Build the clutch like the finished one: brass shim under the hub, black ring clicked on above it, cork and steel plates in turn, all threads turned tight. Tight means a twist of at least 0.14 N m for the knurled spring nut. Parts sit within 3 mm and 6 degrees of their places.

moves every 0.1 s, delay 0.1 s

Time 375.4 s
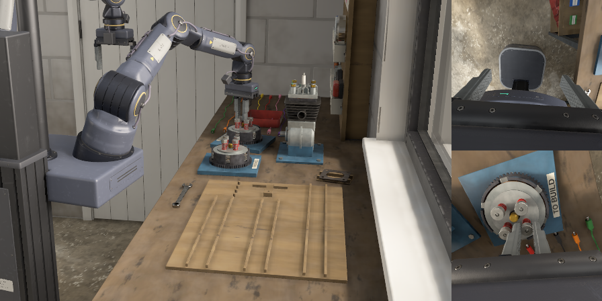C518 R511645783500600500416500554018e455562733 L410596750500600500594500467110e342515718

R499499499500500500510
R499499499500500500507
hold
hold
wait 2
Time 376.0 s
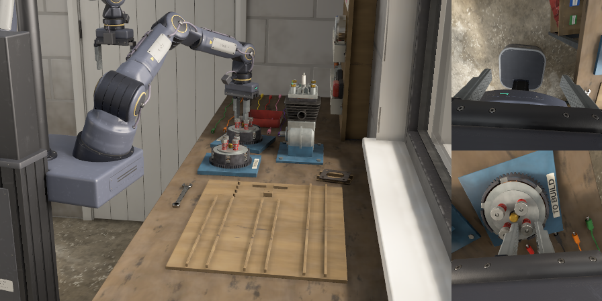C518 R511645783500600500416500554025e455562733 L410596750500600500594500467110e342515718

R499494499
R499486499
R502481498500489499500
R506482496500469499500
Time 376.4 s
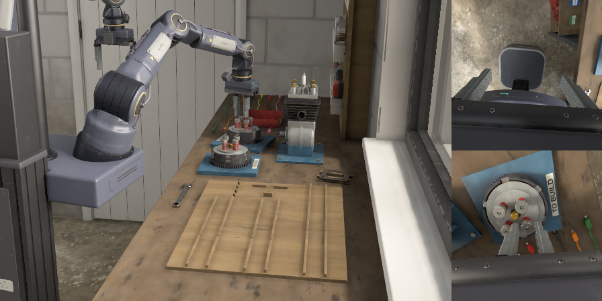C518 R511641783500600500415500553025e455561732 L410596750500600500594500467110e342515718

R510488494500455500500
R513494493500450500500
R514501492500450500500e514503495
R511508493500451500500
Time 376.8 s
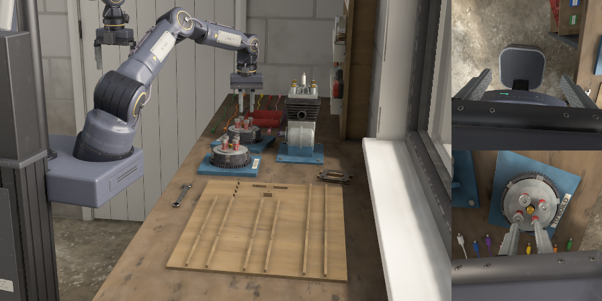C518 R516637780500600500400500492025e459558729 L410596750500600500594500467110e342515718

R507512495500462500500
R503511498500481500500
R500509499
R499508500
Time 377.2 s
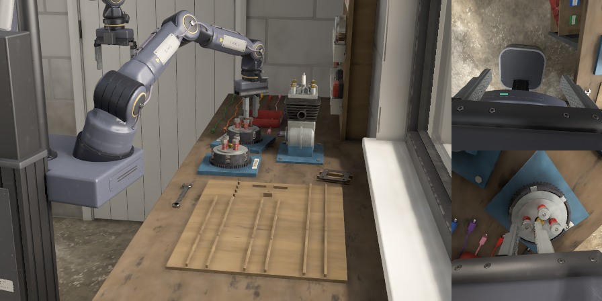C518 R519642779500600500413500450025e463560728 L410596750500600500594500467110e342515718

R499507499
hold
R499499499500494500500
R499498499500482500500
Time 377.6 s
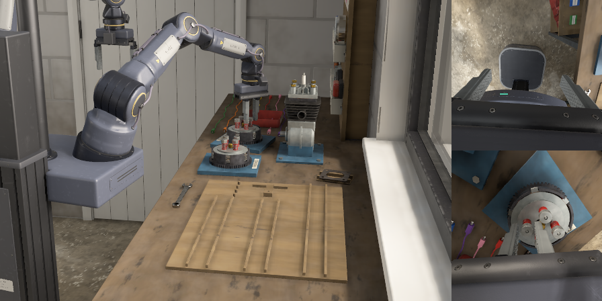C518 R519645779500600500414500450025e464561729 L410596750500600500594500467110e342515718

R499499499500480500500
R498499500500488500500
hold
hold
